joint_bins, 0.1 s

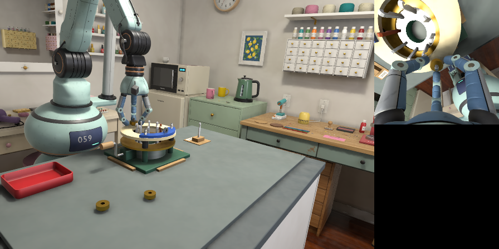R joints 0 13 125 0 36 159, 377 1 116, 0 0 -100, -93 -36 0, 35, tips 0 -25 147, 22 13 147, -22 12 147. Torso joints 310. Base. Camera 1036 -553 334, -59 76 -25, 78 63 7

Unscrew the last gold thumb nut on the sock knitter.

128 128 128 128 128 128 50 128 132 128 125 126 128 131 126 128 128 128 128 128
